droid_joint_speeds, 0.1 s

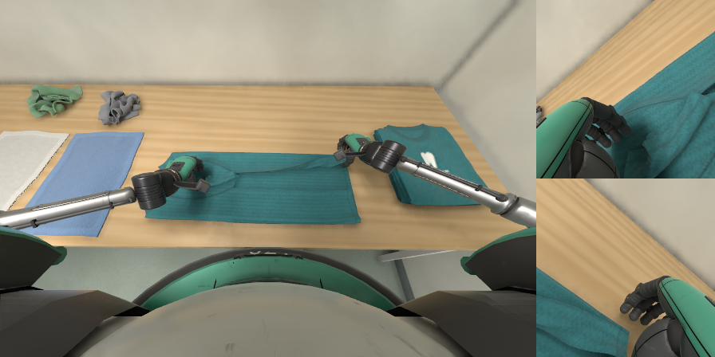R joints 26 65 -53 113 15 -47 65, 478 -266 840, 16 0 -99, 99 0 16, 53, tips 15 13 124, 21 81 125, 4 80 126, -13 82 122, -29 82 110. L joints 35 75 -74 130 2 -55 85, 384 231 844, 14 0 -99, -99 0 -14, 53, tips 15 -12 124, 21 -80 126, 4 -80 126, -13 -80 122, -28 -82 110. Torso joints 318. Base. Head 0 57. Camera 92 0 1357, 49 0 -87, 0 -100 0

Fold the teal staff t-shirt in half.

[0.30, -0.08, -0.04, -0.11, 0.74, -0.29, -0.51, 0.43, 0.000, 0.000, 0.000, 0.000, 0.000, 0.000, 0.000, 0.000, 0.000, 0.000, 0.000, 0.000, 0.000, 0.000, 0.000, 0.23, -0.08, 0.08, -0.06, 0.80, -0.14, -0.49, 0.44, 0.000, 0.000, 0.000, 0.000, 0.000, 0.000, 0.000, 0.000, 0.000, 0.000, 0.000, 0.000, 0.000, 0.000, 0.000, 0.000, 0.000, 0.000, 0.00, 0.00, 0.00]
